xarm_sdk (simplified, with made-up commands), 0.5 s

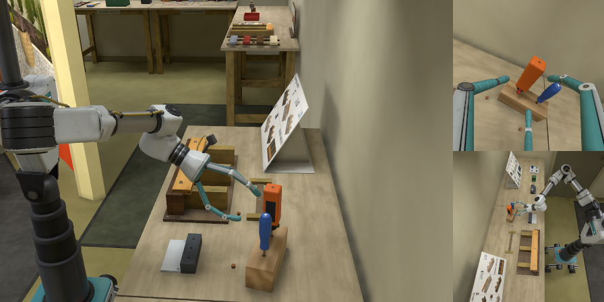R 707 -273 183, 84 -20 -51, -22 -97 0, 98, tips 0 -55 199, 48 27 200, -48 28 199. Base. Camera 699 -1232 815, -5 89 -45, 100 4 -2
arm.set_servo_cartesian([707.5, -273.0, 183.0, 179.5, -59.6, -12.5])
arm.set_gripper_position(474)
arm.move_thumb(0.0, -54.9, 199.2)
arm.move_index(47.9, 27.4, 199.6)
arm.move_middle(-48.1, 27.7, 199.2)
base.move(0.0, 0.0, 0.0)

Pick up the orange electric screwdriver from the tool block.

arm.set_servo_cartesian([751.2, -282.0, 172.2, 179.7, -59.7, -15.6])
arm.set_gripper_position(401)
arm.move_thumb(0.0, -47.5, 199.3)
arm.move_index(40.7, 23.2, 199.8)
arm.move_middle(-40.6, 23.5, 199.4)
